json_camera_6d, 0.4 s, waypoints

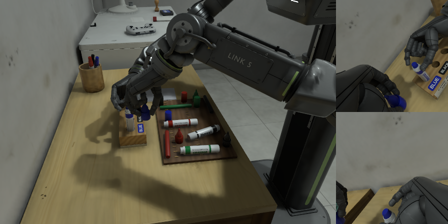R -106 -14 647, 26 79 -56, -96 17 -22, 19, tips 13 17 104, 13 61 105, 6 37 62, -9 35 54, -18 32 49. L -52 -3 564, 2 85 53, 99 4 -9, 15, tips 12 -24 104, 20 -52 105, 5 -52 105, -8 -36 47, -18 -35 43. Base. Camera 1195, -1 -84 -54
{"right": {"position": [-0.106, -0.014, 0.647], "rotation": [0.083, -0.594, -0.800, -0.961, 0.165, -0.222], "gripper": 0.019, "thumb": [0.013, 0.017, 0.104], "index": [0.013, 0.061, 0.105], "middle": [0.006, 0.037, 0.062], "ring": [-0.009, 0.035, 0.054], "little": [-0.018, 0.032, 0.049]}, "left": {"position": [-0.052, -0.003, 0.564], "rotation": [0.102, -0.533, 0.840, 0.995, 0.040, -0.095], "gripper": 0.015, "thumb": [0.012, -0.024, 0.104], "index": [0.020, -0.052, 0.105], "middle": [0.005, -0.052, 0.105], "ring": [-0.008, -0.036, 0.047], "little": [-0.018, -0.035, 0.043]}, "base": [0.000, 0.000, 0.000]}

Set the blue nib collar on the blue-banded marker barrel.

{"right": {"position": [-0.103, 0.013, 0.663], "rotation": [0.102, -0.628, -0.772, -0.946, 0.179, -0.270], "gripper": 0.019, "thumb": [0.013, 0.017, 0.104], "index": [0.013, 0.061, 0.105], "middle": [0.006, 0.037, 0.062], "ring": [-0.009, 0.035, 0.054], "little": [-0.018, 0.033, 0.050]}, "left": {"position": [-0.052, -0.003, 0.564], "rotation": [0.102, -0.533, 0.840, 0.995, 0.040, -0.095], "gripper": 0.001, "thumb": [0.013, -0.035, 0.101], "index": [0.019, -0.047, 0.103], "middle": [0.005, -0.047, 0.103], "ring": [-0.008, -0.036, 0.047], "little": [-0.018, -0.034, 0.043]}, "base": [0.001, 0.000, 0.000]}
